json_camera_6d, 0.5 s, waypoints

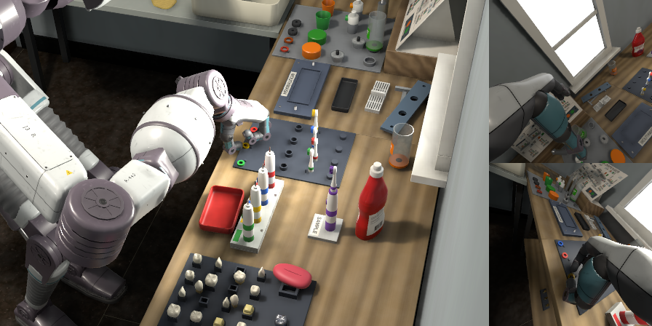R 4 -37 1896, 2 74 68, 86 -36 37, 7, tips 24 39 133, 26 78 135, 9 54 93. L 255 -501 1921, 2 73 68, -83 -37 41, 119, tips 21 13 152, 30 -130 154, 6 -130 154. Camera 1269, -2 -73 -68
{"right": {"position": [0.004, -0.037, 1.896], "rotation": [-0.518, -0.573, 0.635, 0.855, -0.361, 0.372], "gripper": 0.007, "thumb": [0.024, 0.039, 0.133], "index": [0.026, 0.078, 0.135], "middle": [0.009, 0.054, 0.093]}, "left": {"position": [0.255, -0.501, 1.921], "rotation": [-0.553, 0.576, -0.602, -0.833, -0.367, 0.413], "gripper": 0.119, "thumb": [0.021, 0.013, 0.152], "index": [0.030, -0.130, 0.154], "middle": [0.006, -0.130, 0.154]}}

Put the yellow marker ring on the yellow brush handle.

{"right": {"position": [0.004, -0.036, 1.898], "rotation": [-0.519, -0.578, 0.630, 0.855, -0.357, 0.376], "gripper": 0.000, "thumb": [0.024, 0.044, 0.133], "index": [0.027, 0.068, 0.135], "middle": [0.009, 0.055, 0.093]}, "left": {"position": [0.255, -0.501, 1.921], "rotation": [-0.553, 0.576, -0.602, -0.833, -0.367, 0.413], "gripper": 0.119, "thumb": [0.021, 0.013, 0.152], "index": [0.030, -0.130, 0.154], "middle": [0.006, -0.130, 0.154]}}
